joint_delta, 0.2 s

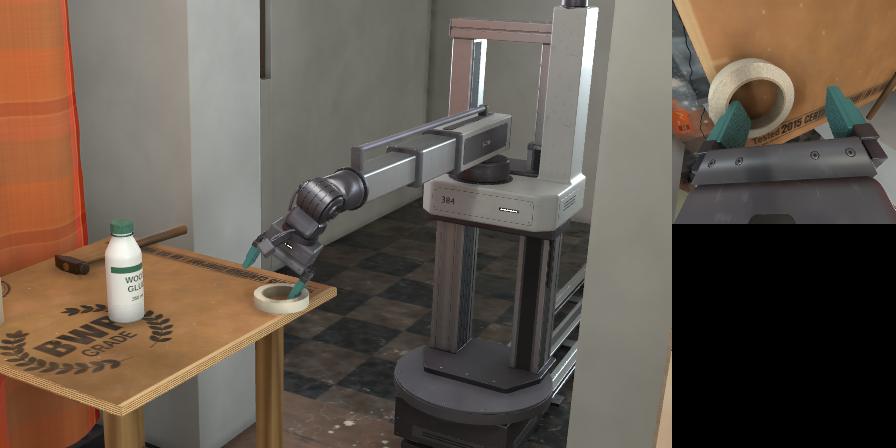R joints 1 164 201 -30 -84 -10, 832 -98 52, 9 -49 -86, 16 -85 50, 93. Torso joints 451. Camera 2099 782 624, -82 -48 -29, -51 86 2

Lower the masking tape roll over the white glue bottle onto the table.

R488499499499494511501
